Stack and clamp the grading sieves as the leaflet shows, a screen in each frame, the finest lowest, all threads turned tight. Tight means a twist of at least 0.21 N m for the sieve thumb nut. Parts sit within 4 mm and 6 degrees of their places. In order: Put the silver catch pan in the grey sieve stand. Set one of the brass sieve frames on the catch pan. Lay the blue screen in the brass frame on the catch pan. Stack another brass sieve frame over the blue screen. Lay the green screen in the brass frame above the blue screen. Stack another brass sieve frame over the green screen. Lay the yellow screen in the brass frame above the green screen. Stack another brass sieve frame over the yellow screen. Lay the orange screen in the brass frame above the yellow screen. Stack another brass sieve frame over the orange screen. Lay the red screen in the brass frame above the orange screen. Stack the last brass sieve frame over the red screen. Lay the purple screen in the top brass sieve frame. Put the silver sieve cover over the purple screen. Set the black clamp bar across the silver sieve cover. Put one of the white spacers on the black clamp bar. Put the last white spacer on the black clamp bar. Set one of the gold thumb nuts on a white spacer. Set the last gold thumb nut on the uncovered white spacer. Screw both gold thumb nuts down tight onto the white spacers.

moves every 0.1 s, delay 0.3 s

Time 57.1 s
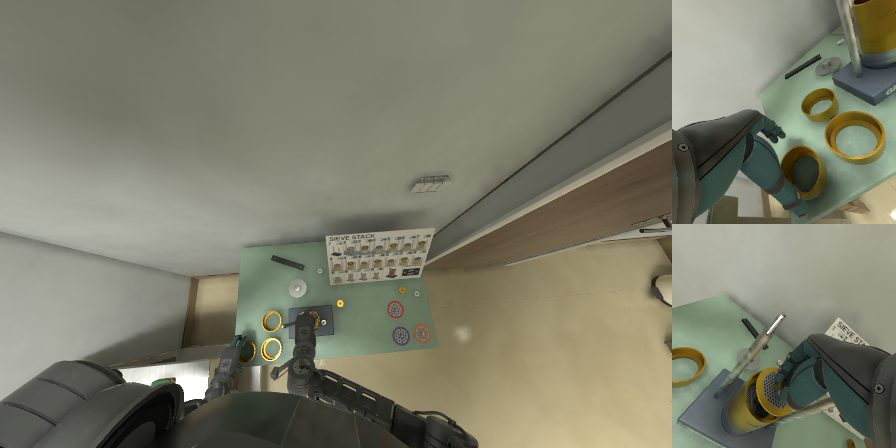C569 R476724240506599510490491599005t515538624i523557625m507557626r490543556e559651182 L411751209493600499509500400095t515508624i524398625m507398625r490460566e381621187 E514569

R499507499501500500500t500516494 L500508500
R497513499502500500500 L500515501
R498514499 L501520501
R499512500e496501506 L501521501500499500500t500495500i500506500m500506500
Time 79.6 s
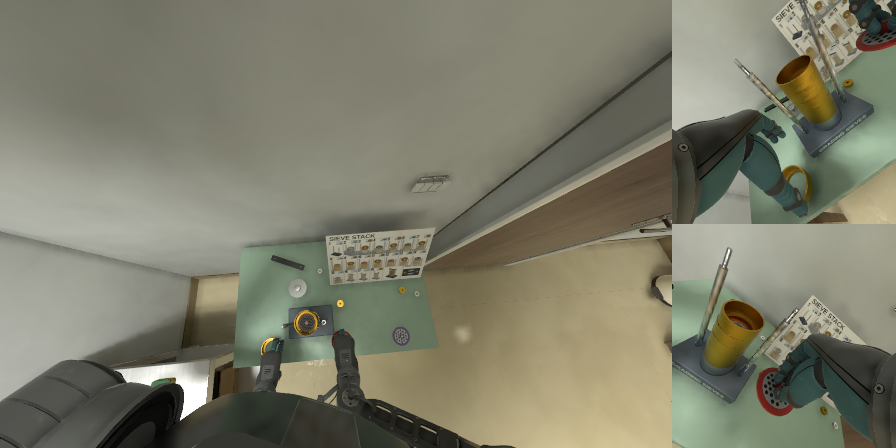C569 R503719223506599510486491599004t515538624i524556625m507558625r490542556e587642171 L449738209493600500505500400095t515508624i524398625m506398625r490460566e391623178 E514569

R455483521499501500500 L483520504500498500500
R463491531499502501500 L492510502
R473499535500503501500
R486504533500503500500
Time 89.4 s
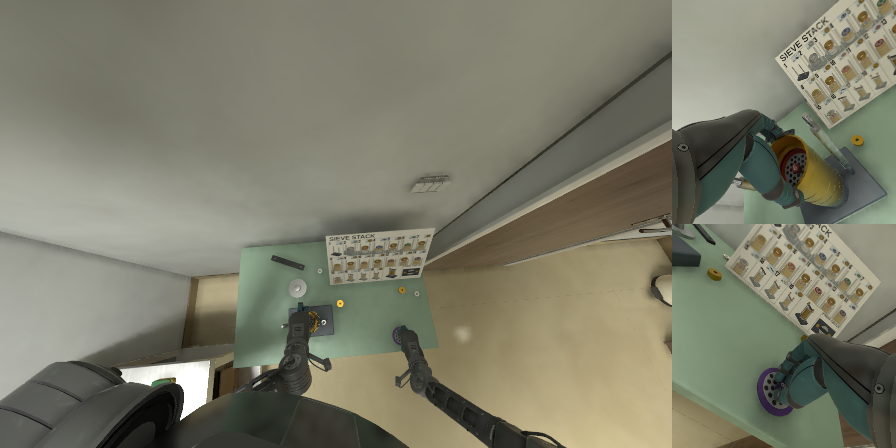C569 R573765225506599509491491599008t515536625i524558626m507561626r490540566e601636179 L476715238493600499511499401075t515498624i524408626m506408625r490458556e405631177 E514569

Rt502515494i498494497m500490496r500500497 Lt500501500i500499500m500499500r500501500
Rt503521492i497492496m500488495 Lt500503500i500497500m500497500r500501500
Rr500500497 L500501499t500504500i500496500m500495500
Rt502519493r500500497 Lt500507500i500495500m500491500r500501504
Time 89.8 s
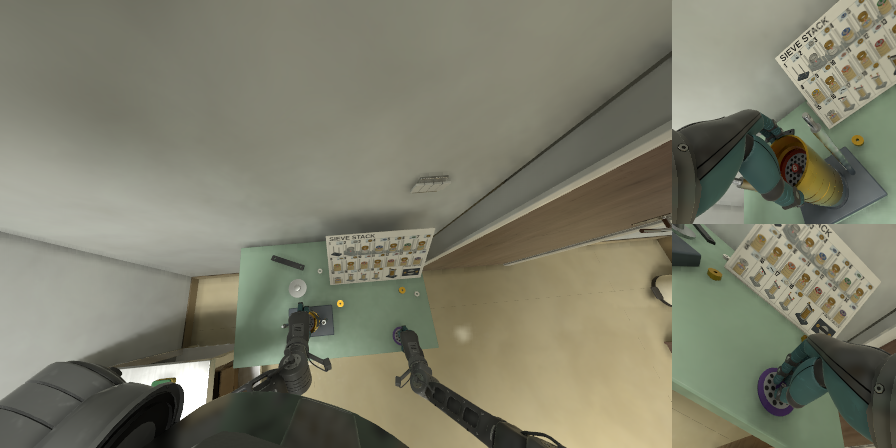C569 R573766225506599509491491599005t515538624i524555625m506560626r490540565e601636179 L476715239493600499511499401077t515500624i524407626m506408625r490457556e405631177 E514569

Rt502515494i499493497m499490495 Li500495500m500494500r500501506
Rt501512496i499494498m499492497r500500497 Lt500503500r500500507
R500499500m499492496r500501497 Lr500501506
R500492500i499495498
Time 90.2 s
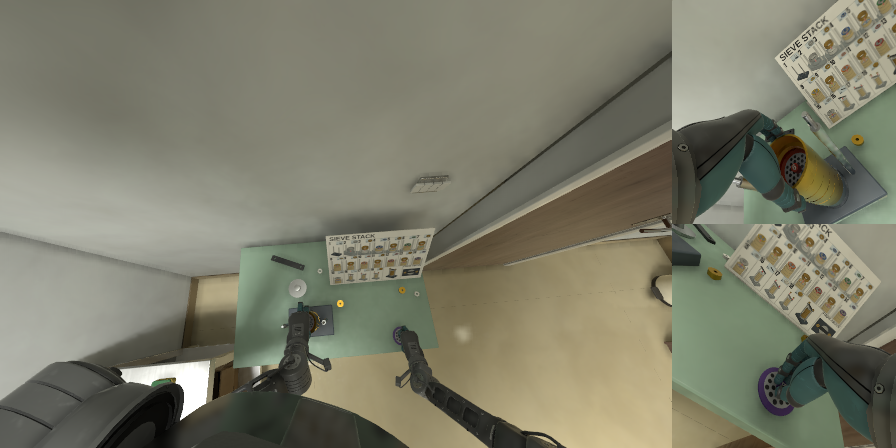C569 R573766225506599509491491599004t515539624i523555625m506560626r490541561e601636179 L476715238493600499510499401091t515507624i524401626m506400625r490459559e405631177 E514569

R499484500r500501497 L500498500r500501503
R492478499 L500489500
R481475498500501500500e512489493 L500480501500501501500
R468471497500502500500r500501499e508492492 L499471505500503500500
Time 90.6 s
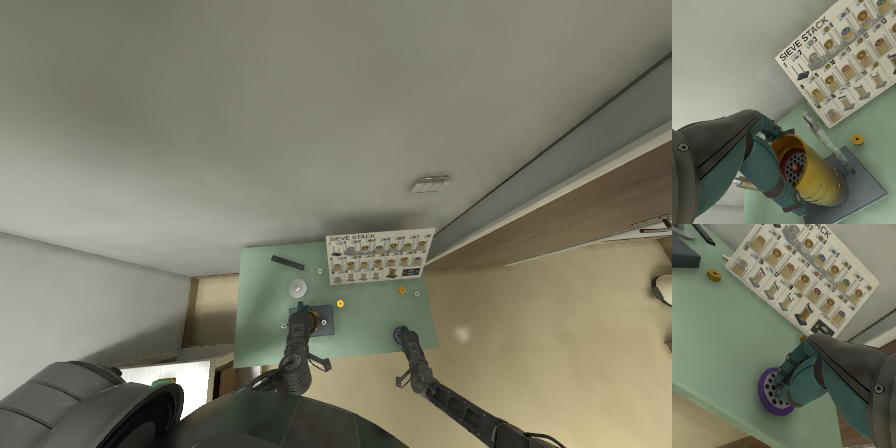C569 R573763225506599509491491599003t515539624i524554625m505560625r490542558e604634178 L476715238493600499510499401092t515507624i524400626m506400625r490460565e405631177 E514569

R460468496500503500500e504494491 L499468510500506500500t500494500i499505499m500507500
R455467494500503500500 L497473518500511499500t500487500i499511499m500513500
R454467495500503500500 L496482526500515499500i500511500m500513501
R454468495500502500500t500514495m501491496 L493493532500518498500t500489500i500512500m500513501e472504533
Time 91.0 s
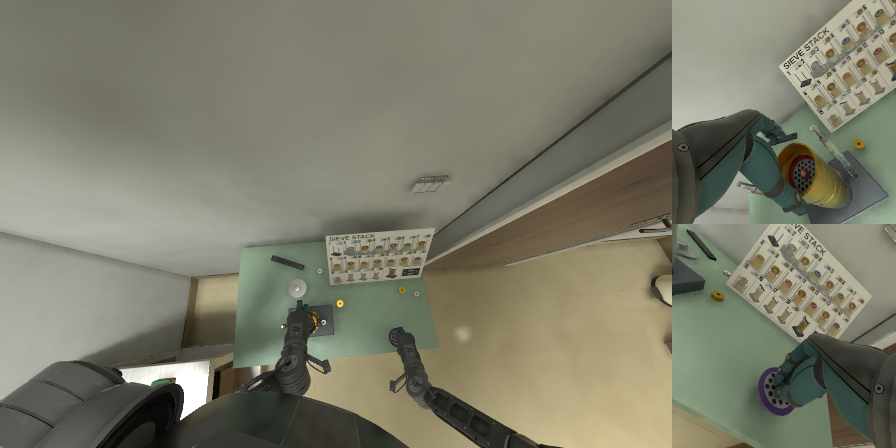C569 R561751224506599509493491599003t515539624i524554625m505560625r490543556e607630174 L475705240493600499506499400090t515506624i524401626m506401625r490460566e402629176 E514569

R454468496500502500500t500516494i498495498m500490496 L492502533500519498500t500488500i500513500m500512500e470503539
R453468496500502500500t501517493i498494497m500489495 L489512534500519498500t500488500i500512500m500512500e471501543
R453468496500502500500t501518493 L487520535500519498500t500489500i500506500m500505500e473499545
R454469496500502500500 L485527535500519499500t500497500i500505500m500505500e475498546
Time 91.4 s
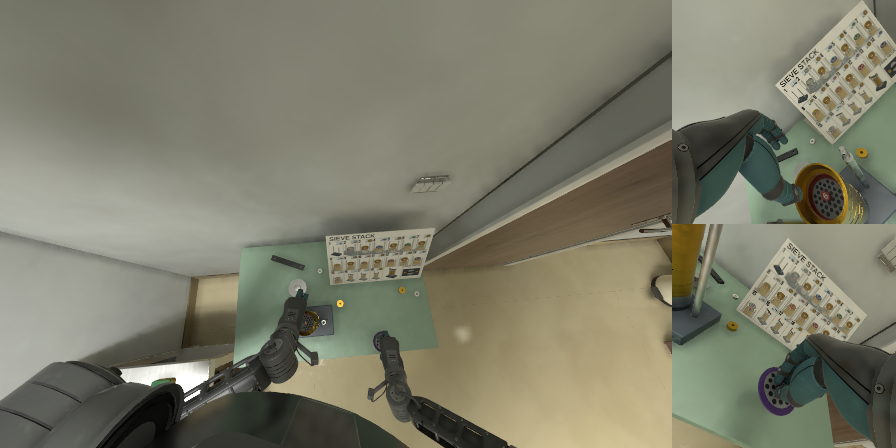C569 R543738221507599509497491600003t515539624i524554625m506560625r490543556e605631170 L473701252495600500483499402058t515491624i524417625m506418626r490460566e391630188 E514569

R454469496m500488495 L484531533500519499500t500498500
R453469497 L485535529500519499500i500501500m500502500
R453469498500499500500 L486537526499519498500t501492499i500504500m500504499r500500499
R453469500500498500500e473514499 L488538522499519499500t500497500i500502500m500502500r500499500
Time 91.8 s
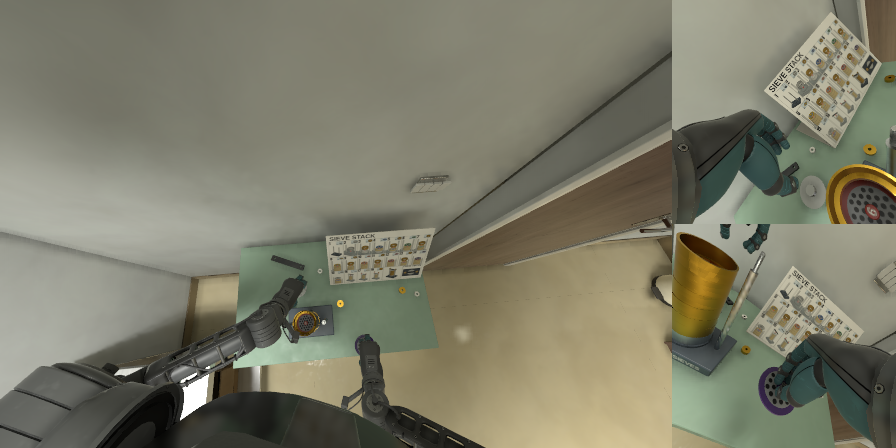C569 R524725220507599509499491600003t515539624i523554624m506560625r490543556e598635167 L467711265497600501457499410042t515482625i524425625m506426625r490460566e381629206 E514569

R453470502500498500500t500515495i499495499m500489495e471514502 L488540518500519499500t501491499i500505500m500505499r500499498
R452473505500497500500t500512496i499497500m500490496 L490543512500519499500t500503500i500499500m500498500r500500501
R450477509499497500500i499497499 L491547506499519499500t500503500
R450482516499496500500 L493548499499517499500
